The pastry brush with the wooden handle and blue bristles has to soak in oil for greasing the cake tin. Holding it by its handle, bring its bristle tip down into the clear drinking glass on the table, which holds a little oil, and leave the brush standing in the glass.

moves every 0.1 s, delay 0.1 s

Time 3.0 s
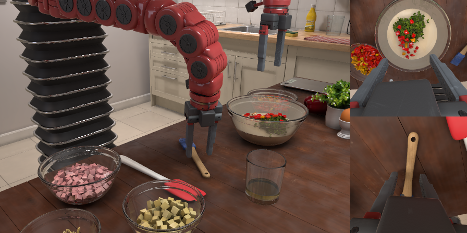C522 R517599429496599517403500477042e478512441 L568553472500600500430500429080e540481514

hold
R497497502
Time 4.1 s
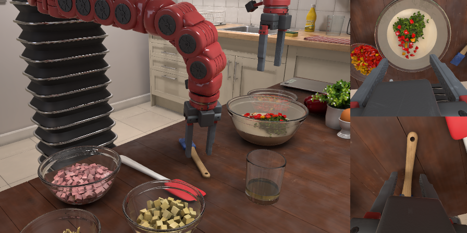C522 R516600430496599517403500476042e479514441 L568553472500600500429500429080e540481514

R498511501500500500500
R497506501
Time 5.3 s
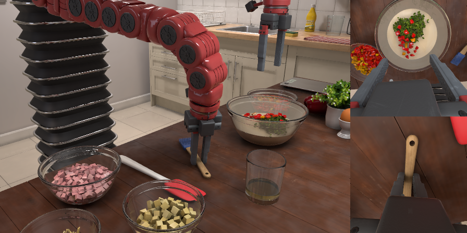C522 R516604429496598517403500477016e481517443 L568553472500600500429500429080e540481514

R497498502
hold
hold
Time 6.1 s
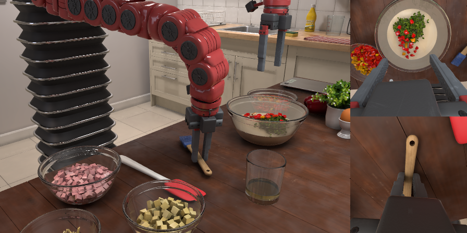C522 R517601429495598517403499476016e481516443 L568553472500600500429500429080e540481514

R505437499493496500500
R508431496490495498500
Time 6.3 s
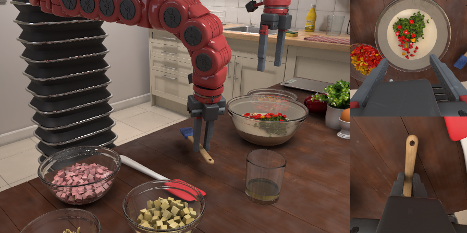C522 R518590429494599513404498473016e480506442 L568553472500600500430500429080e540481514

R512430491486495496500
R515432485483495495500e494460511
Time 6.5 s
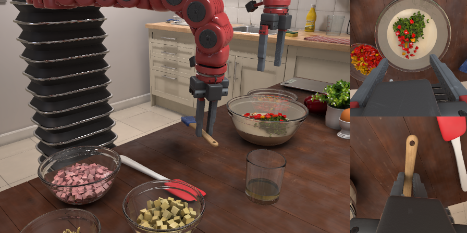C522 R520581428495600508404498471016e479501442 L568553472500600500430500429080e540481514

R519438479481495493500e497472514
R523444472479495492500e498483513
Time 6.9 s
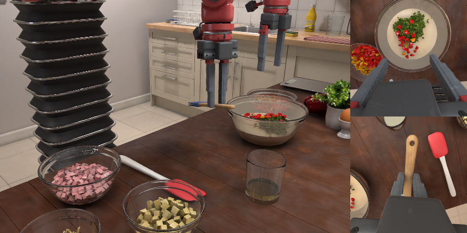C522 R526562421503599486406498466016e477489446 L568553472500600500429500429080e540481514

R530463457477498490500e509500509 Le501500496
R531468454477498489500e510508508
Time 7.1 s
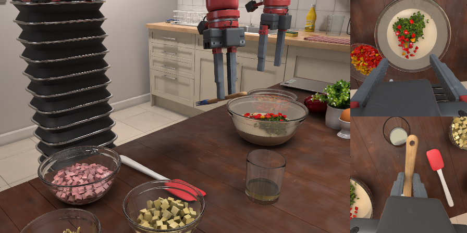C522 R531555414508596474406498465016e478486448 L568553472500600500429500429080e540481514

R532474451477498489500e512517506 Le501501496
R532479448477498490500e515509503
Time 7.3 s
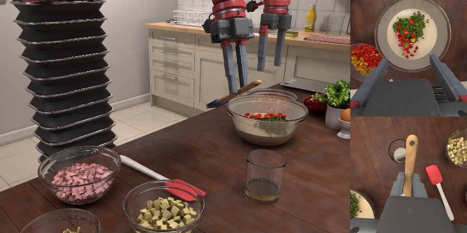C522 R536550407514592463407500464016e479486450 L568553472500600500429500429080e540481514

R533484448476498490500e517504503
R532488448476498490500e517506501
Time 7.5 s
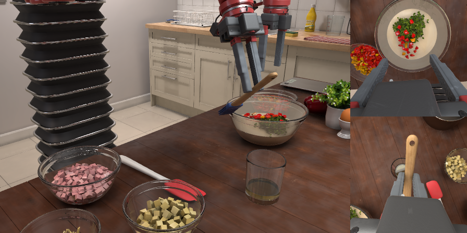C522 R543547396520584449407500463016e483488450 L568553472500600500429500429080e540481514

R531494454477497490500
R527500461479497491500
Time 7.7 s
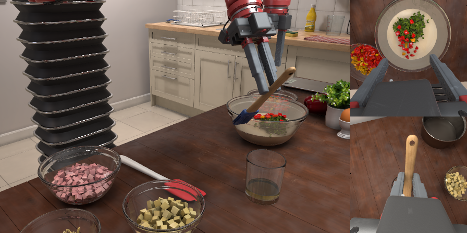C522 R547545390523577441407500463016e484488451 L568553472500600500429500429080e540481514

R520504471483497493500
R512506481487498495500
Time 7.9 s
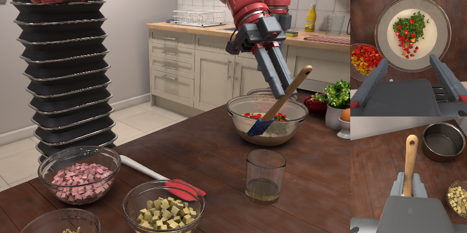C522 R552545383528569433408500461016e487491451 L568553472500600500430500429080e540482514

R506504490
R500502496496499498500
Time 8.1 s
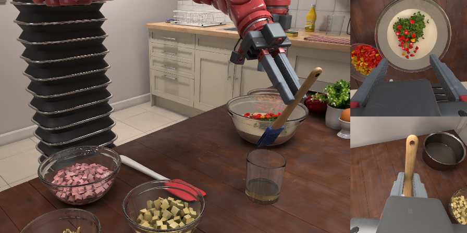C522 R555546380531564429408500460016e489496452 L568553472500600500429500429080e540482514

hold
hold
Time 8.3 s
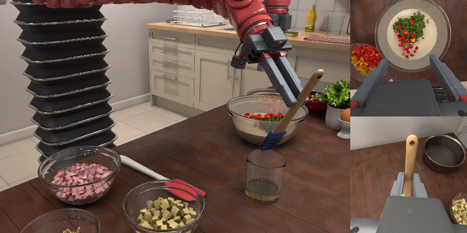C522 R555547379531562428408500460016e488499452 L568553472500600500430500429080e540482514

hold
hold
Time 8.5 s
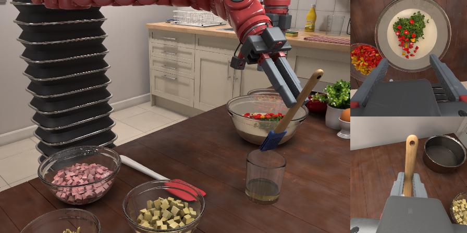C522 R555547379532562428409500460016e488500452 L568553472500600500430500429080e540482514

R498499501
hold
R498504502
R497510502
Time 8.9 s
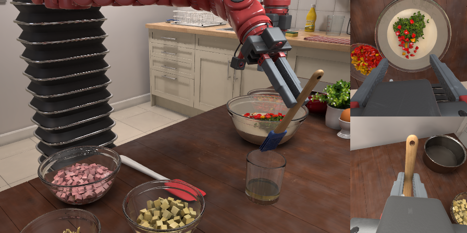C522 R555547379532562428409500460016e488500452 L568553472500600500430500429080e540482514

R496520504
R496528505
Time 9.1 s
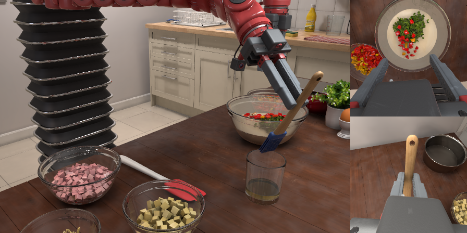C522 R555549380532562428408500460016e488502452 L568553472500600500429500429080e540482514

R495536506
R495539506
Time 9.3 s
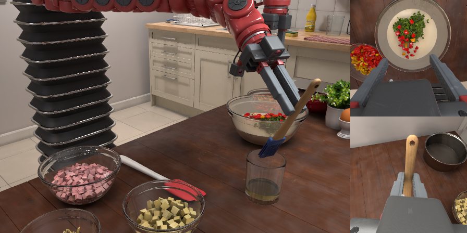C522 R555552380532562428408500460016e488505453 L568553472500600500429500429080e540482514

R496536505499501500500
R496534506
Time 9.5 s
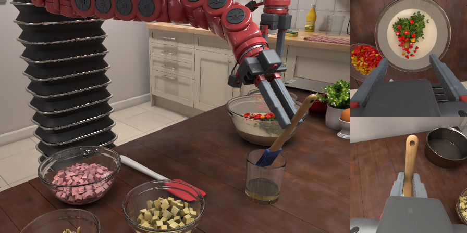C522 R554559381532562428408500460016e488510454 L568553472500600500429500429080e540482514

R496527506
R495520505
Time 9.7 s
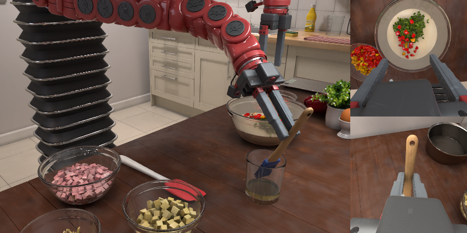C522 R554565381531561428408500460016e489514456 L568553472500600500429500429080e540482514

R497510503
R496505502
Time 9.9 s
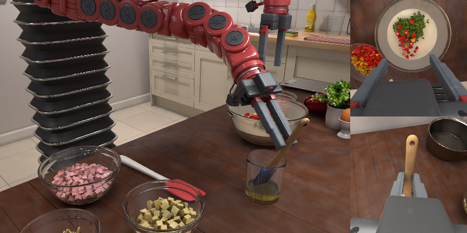C522 R554570382531561427408500461016e490517457 L568553472500600500429500429080e540482514

R497501502
hold
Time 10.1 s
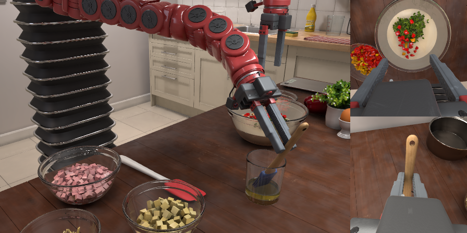C522 R554571382531561427408500460016e490516457 L568553472500600500429500429080e540482514

hold
hold
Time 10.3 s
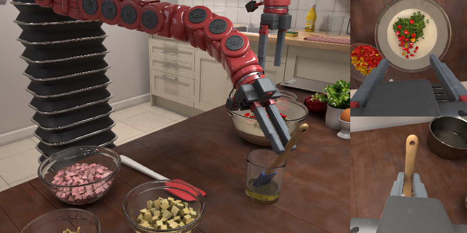C522 R554572382531561427408500460016e490516457 L568553472500600500430500429080e540482514

hold
hold
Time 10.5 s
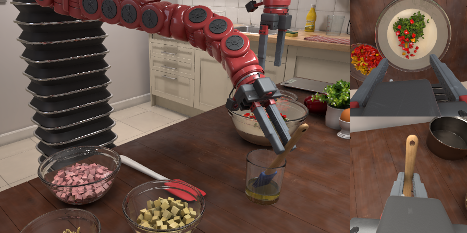C522 R554571382531561427408500461016e490516457 L568553472500600500430500429080e540482514

R497498502500500500522
hold
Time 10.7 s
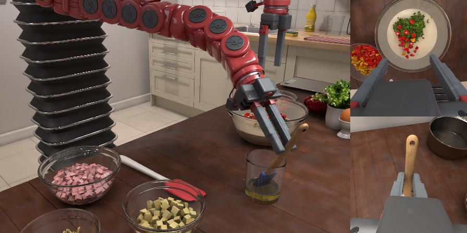C522 R554572382531561427408500460016e490516457 L568553472500600500430500429080e540482514

hold
hold
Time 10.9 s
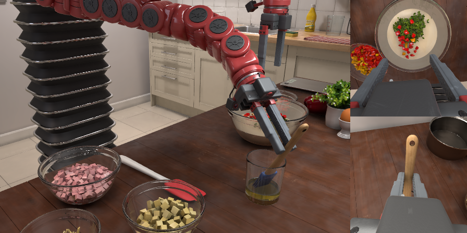C522 R554571382531561427408500461028e491515457 L568553472500600500430500429080e540482514

hold
hold
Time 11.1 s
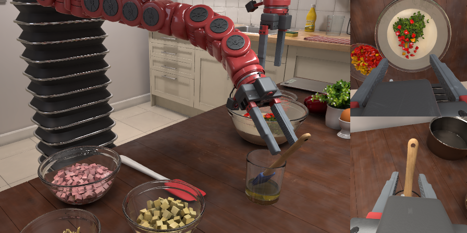C522 R554571382531561427408500461038e491515457 L568553472500600500429500429080e540482514

R496498501500500500540
R495495503499499500540
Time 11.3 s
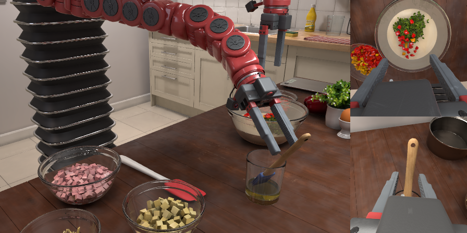C522 R554571382531561427408500461038e491515457 L568553472500600500429500429080e540482514

R494490508500499500529
R490482516e481521505
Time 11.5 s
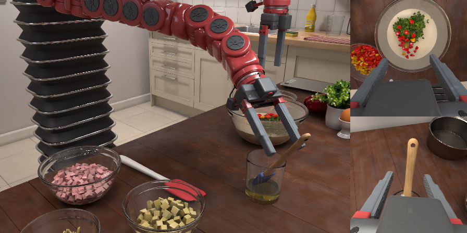C522 R554571382531561427408499460066e491515457 L568553472500600500429500429080e540482514

R488471523500500499500e483515515
R485465530 L498498501
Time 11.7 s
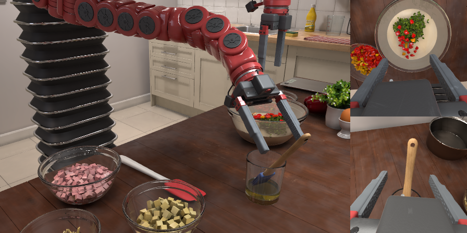C522 R553569384531561428408499460080e487520458 L568553472500600500430500429080e540482514

R484459533
R485462530500501500500
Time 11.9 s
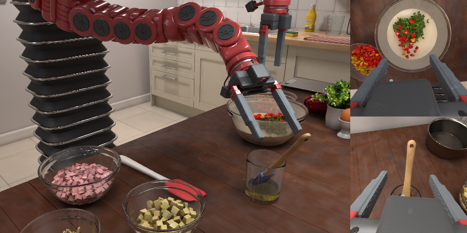C522 R551564389532561428409500460080e484523462 L568553472500600500430500429080e540482514

R487469525
R491479516 L499499500
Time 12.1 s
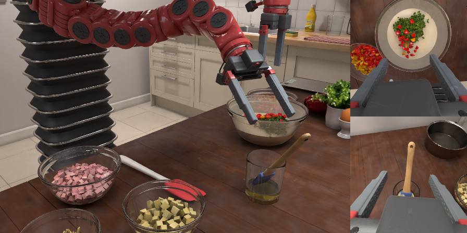C522 R549558394532561428409500460080e483524467 L568553472500600500430500429080e540482514

hold
hold
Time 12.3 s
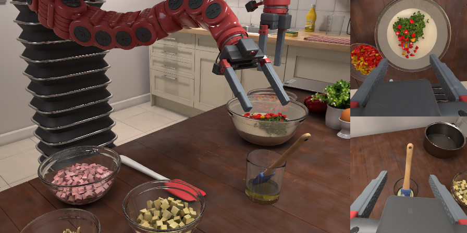C522 R547554398532562428408500460080e483523471 L568553472500600500429500429080e540481513

R498497501
hold
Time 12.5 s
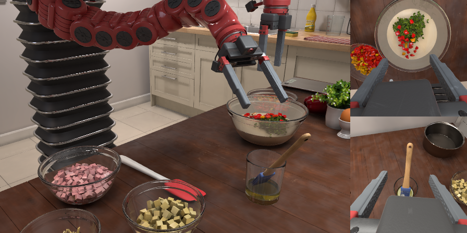C522 R547553398531561428408500460080e483523472 L568553472500600500429500429080e540482513

hold
hold
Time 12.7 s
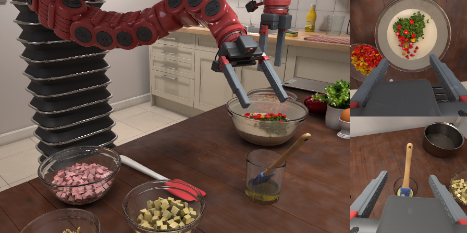C522 R546553398531561427408500460080e483523472 L568553472500600500429500429080e540482514

R499498500
hold
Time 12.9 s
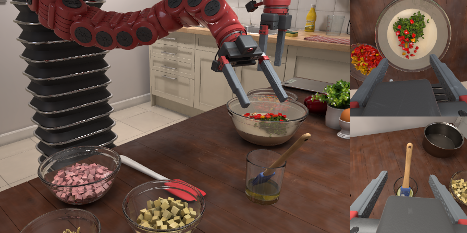C522 R546553398531561427408500460080e483523472 L568553472500600500430500429080e540482514

hold
hold
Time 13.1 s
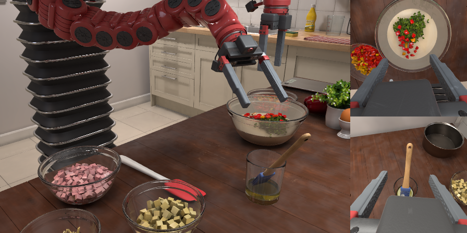C522 R546553398531561427408500460080e483523472 L568553472500600500430500429080e540482514

hold
hold
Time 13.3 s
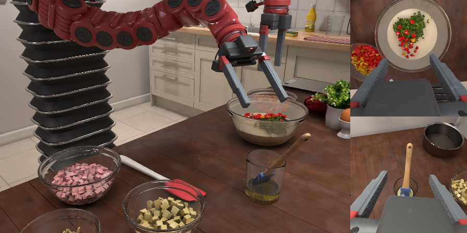C522 R546553398531561427408500460080e483523472 L568553472500600500430500429080e540482514

hold
hold
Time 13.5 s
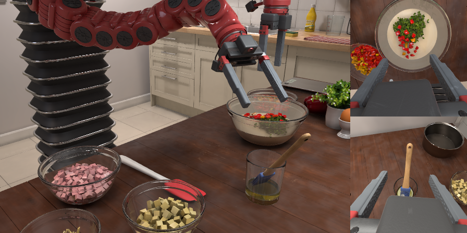C522 R546553398531561427408500460080e483523472 L568553472500600500430500429080e540482514

done
